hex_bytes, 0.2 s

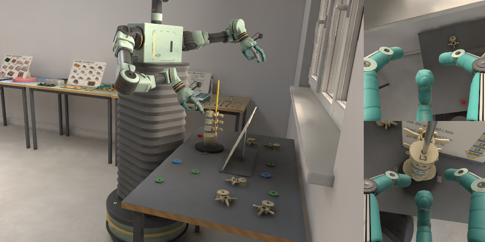R 103 342 1492, 64 74 -20, -50 21 -84, 48, tips 0 -32 138, 37 22 147, 18 -11 95. L 436 86 1752, 56 81 -20, -6 -20 -98, 50, tips 0 34 139, 39 -23 147, 18 11 95. Base. Camera 523, 1 25 97, 100 -5 0

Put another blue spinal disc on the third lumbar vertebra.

78FA5E85278380A880A968008008008008008008008008007FD8007FA800800800A5B800800800800800800800800800800800800
